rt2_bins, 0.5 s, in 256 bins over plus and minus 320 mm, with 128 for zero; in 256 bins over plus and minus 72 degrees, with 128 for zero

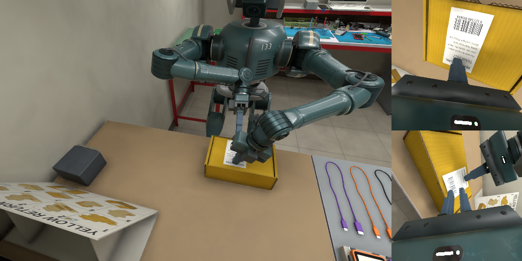R 403 11 126, 81 9 -58, 59 0 81, 14. L 517 18 95, -8 -34 -94, -2 94 -34, 0. Base. Camera 901 -9 606, -68 -20 -71, -26 97 -2

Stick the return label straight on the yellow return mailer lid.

0 125 105 138 128 162 130 223 112 128 127 128 128 128 255 128 128 128
